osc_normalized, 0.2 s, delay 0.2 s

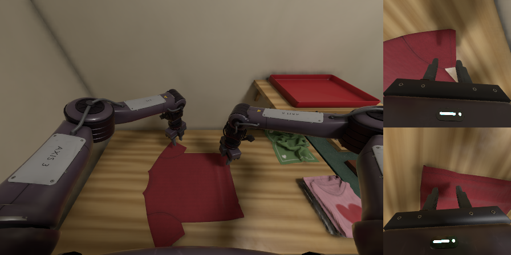R 483 -174 70, 0 0 -100, -96 -26 0, 39. L 598 81 68, 0 0 -100, 75 -66 0, 39. Base. Head 0 45. Camera 138 -1 645, 70 0 -71, 0 -100 0

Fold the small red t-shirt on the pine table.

[0.083, -0.049, -0.058, 0.002, -0.010, -0.145, 0.29, 0.035, 0.037, -0.063, 0.001, 0.002, 0.081, 0.29, 0.000, 0.000, 0.000, 0.000, 0.000]
